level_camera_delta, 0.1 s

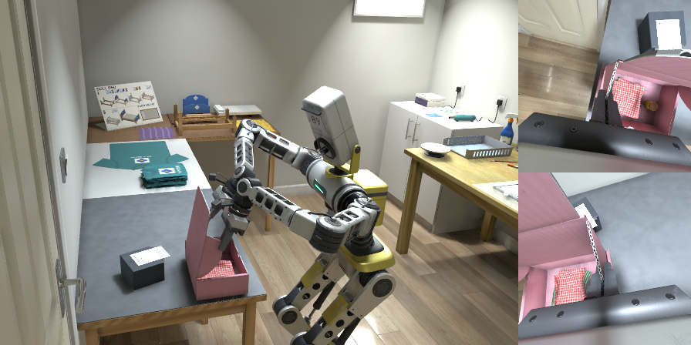R -155 795 1499, -63 75 -20, -30 0 95, 2. L -83 769 1276, -38 92 -11, -30 0 95, 2. Base. Camera 955, 2 38 93, 100 -4 0

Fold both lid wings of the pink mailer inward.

R512515501493506516498 L515515508496493518498 B500500500
